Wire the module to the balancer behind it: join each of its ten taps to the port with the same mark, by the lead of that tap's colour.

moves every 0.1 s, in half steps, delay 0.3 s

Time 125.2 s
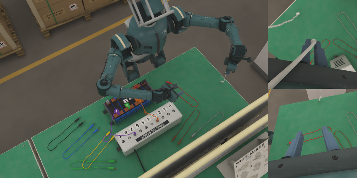C563 R558842419565557550561500421044e448809406 L632835444500600500469500405011e633806514

hold
hold
hold
hold
hold
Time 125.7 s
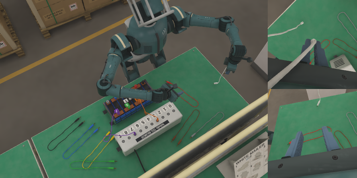C563 R558842419565557550561500421044e448809406 L632835444500600500469500405011e633806514

hold
hold
hold
hold
hold
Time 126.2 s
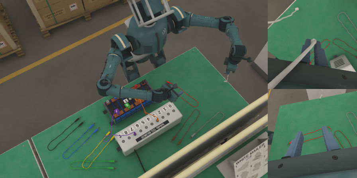C563 R558842419565557550561500421044e448809406 L632835444500600500469500405011e633806514

hold
hold
hold
hold
hold
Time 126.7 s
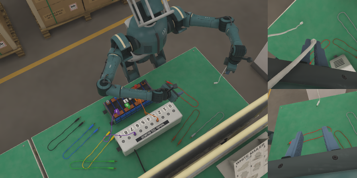C563 R558842419565557550561500421044e448809406 L632835444500600500469500405011e633806514

hold
hold
hold
hold
hold
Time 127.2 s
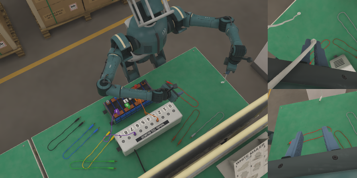C563 R558842419565557550561500421044e448809406 L632835444500600500469500405011e633806514

hold
hold
hold
hold
hold
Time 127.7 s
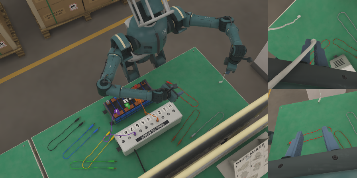C563 R558842419565557550561500421044e448809406 L632835444500600500469500405011e633806514

hold
hold
hold
hold
hold
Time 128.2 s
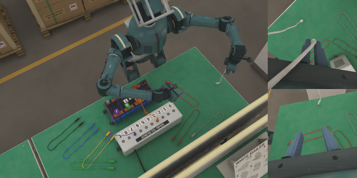C563 R558842419565557550561500421044e448809406 L632835444500600500469500405011e633806514

hold
hold
hold
hold
hold
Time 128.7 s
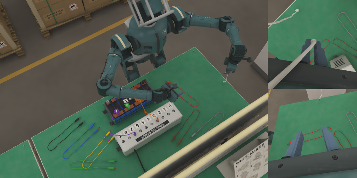C563 R558842419565557550561500421044e448809406 L632835444500600500469500405011e633806514

hold
hold
hold
hold
hold
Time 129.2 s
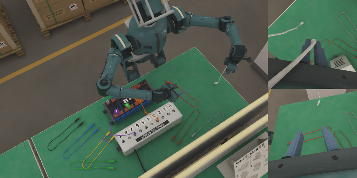C563 R558842419565557550561500421044e448809406 L632835444500600500469500405011e633806514

hold
hold
hold
hold
hold
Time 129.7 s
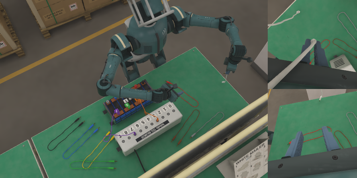C563 R558842419565557550561500421044e448809406 L632835444500600500469500405011e633806514

hold
hold
hold
hold
L498492502502494504500
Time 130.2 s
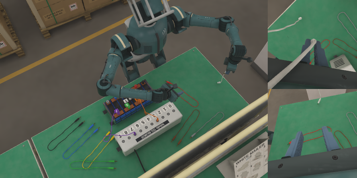C563 R558842419565557550561500421044e448809406 L632835444500600500469500405011e633806514

L494482504501486508500e496482498
L486468505503474516500e494468504
L477454508505464520500e492460505
L473448508502460524500e491456509
R500500500 L471446506500460526500e491458515
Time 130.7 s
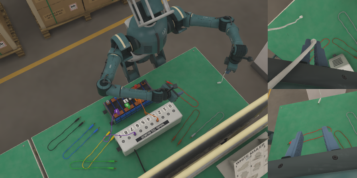C563 R558842419565557550561500421044e448809406 L631832444495600501476500403011e632802514

L468446506498458526500e495466520
L462446505498458526500e498476522
L458444505496460528500e504490524
L452444503492462529500e508498531
L438446504488464531500
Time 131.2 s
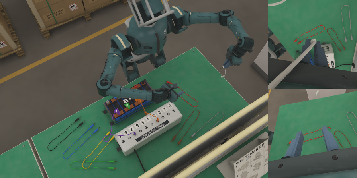C563 R558842419565557550561500421044e448809406 L623818446473596495515499401011e631793518

L421450504486470531500
L410456504486478531500
L400464503486486529500
L398472501486492525500
L396478499488494523500
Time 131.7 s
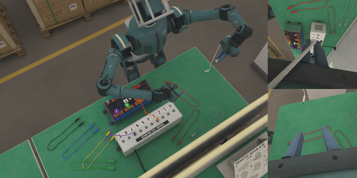C563 R558842419565557550561500421044e448809406 L605803447452584474546499411011e633793528

L396484495491494517500
L396490491493496514500
L397498485493500510500
L399504477496502506500
L404510471498502504500e479476452
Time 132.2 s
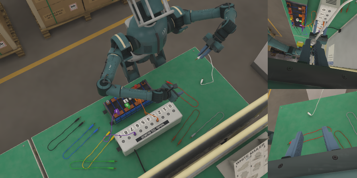C563 R558842419565557550561500421044e448809406 L577797447439569462553500415011e634794529

L404516469498502504500e474474450
L406524471498502502500
L411534478498504502500
L428554499498506502500
L446572522500506502500
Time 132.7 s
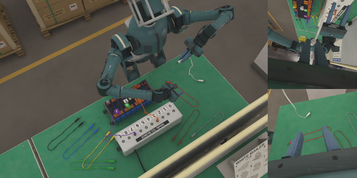C563 R558842419565557550561500421044e448809406 L550799440435565461552500414011e628788516

L463584535500506500500
L471590538500504500500
L475592536500504500500e510516503
L475592538500506500500e506514498
L477592540500508500500e504516496
